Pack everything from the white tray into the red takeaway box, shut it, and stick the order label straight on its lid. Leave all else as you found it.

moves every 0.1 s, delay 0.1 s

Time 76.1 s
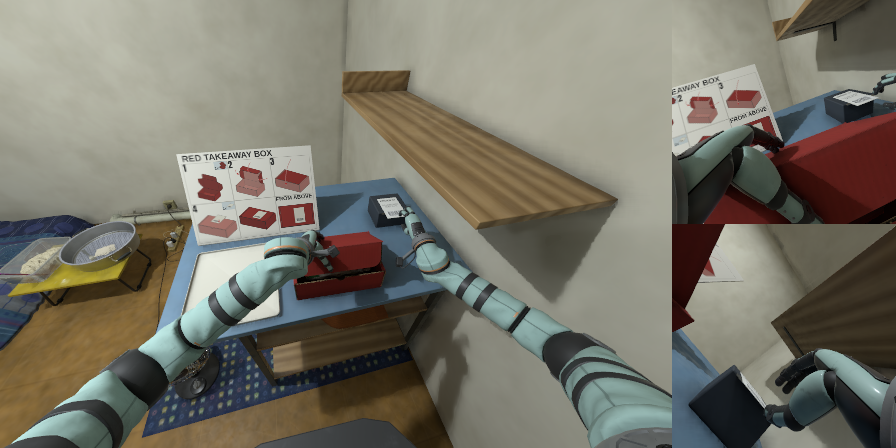C543 R558619387495557582487418556025t512521604i518558605m503558605e603599278 L495613347546586523528510405081t514514602i518412605m504412605e425601271 E489536

L500506501502501501500
L500506500502501500500
L500507499503500500500
L500508499501500500500
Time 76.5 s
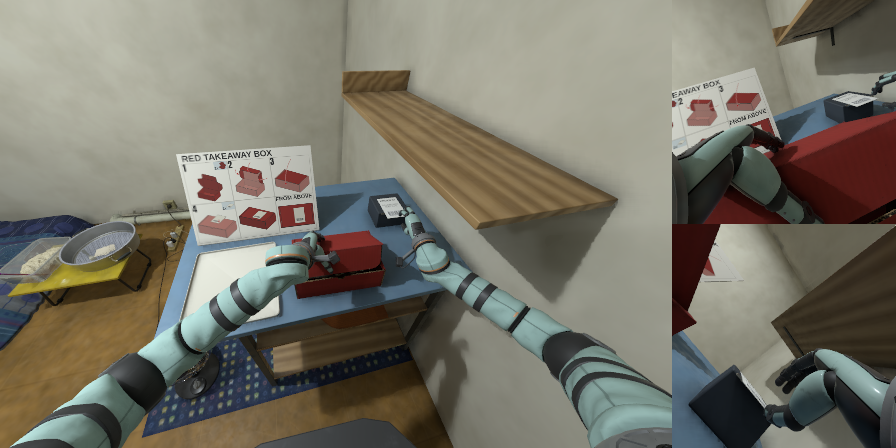C543 R558619387495557582487418556025t512521604i518558605m503558605e603599278 L495615347545585528528516405081t514515602i518412605m504411604e424603269 E489536

L500508499
L500508499497500499500t499492503i500502501m498507502
L500507499495500499500t499489503i500504501m497509502e499498502
L500505497494500499500t500490503
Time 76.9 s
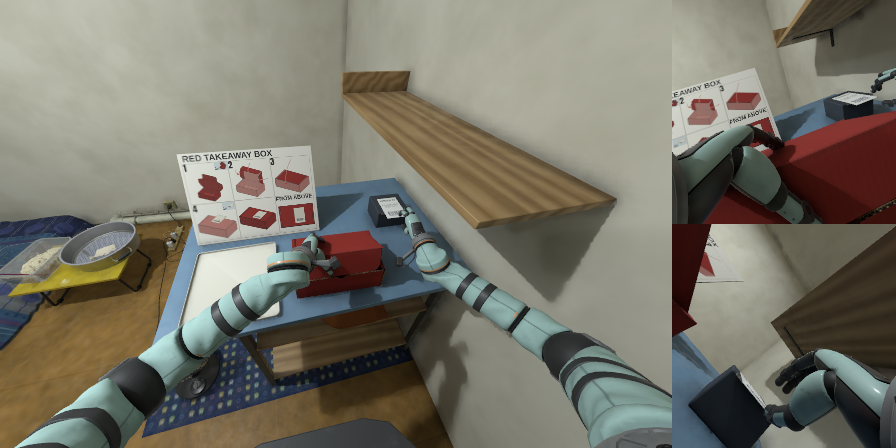C543 R558619388495557582487418556025t512521604i518558605m503558605e603599278 L495617347545585528528517405081t514514602i518412605m506407603e424604269 E489536

L500505495493500498500t501491503
Lt502493502m495514503
L500504498
Lt502496501
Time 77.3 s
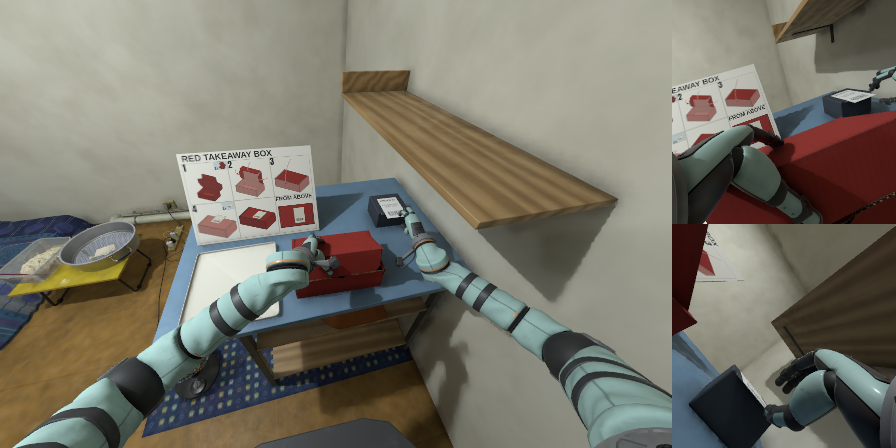C543 R558619387495557582487418556025t512521604i518558605m503558605e603599278 L496617345546585526528514405081t514509604i519410604m507403602e424604268 E489536

Lm495517503
hold
Lt502491501
Lt502490501
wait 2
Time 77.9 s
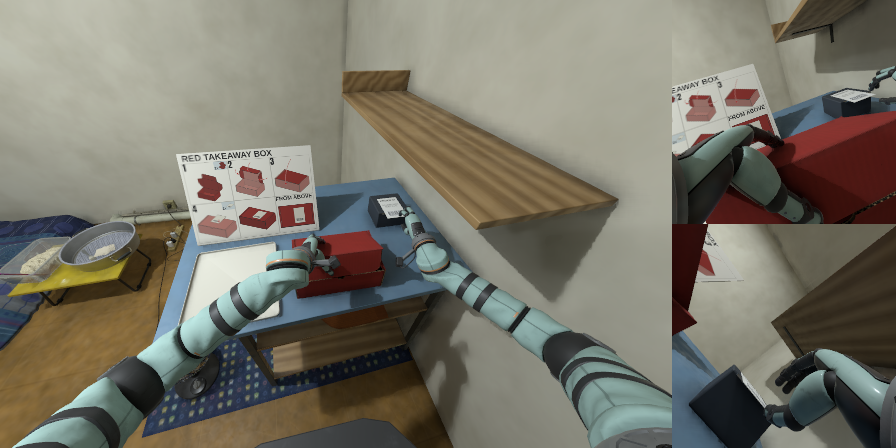C543 R558619387495557582487418556025t512521604i518558605m503558605e603599277 L496617345546585525528514405081t515508604i519411604m507404602e424603268 E489536

Lt501492501
hold
Lt501494500
hold
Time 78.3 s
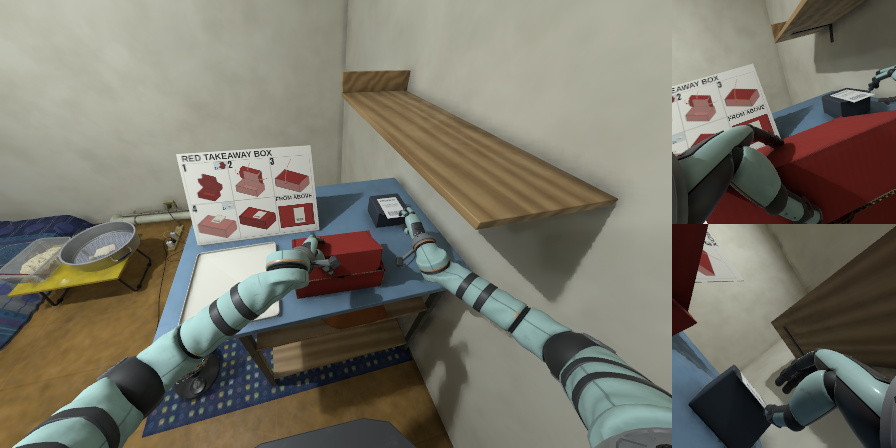C543 R558619387495557582487418556025t512521604i518558605m503558605e603599277 L496617345546585525527514405081t516506604i519410604m507403602e424603268 E489536

Li500502501
hold
hold
L500502499495500499500t500498500i500501500m498507502
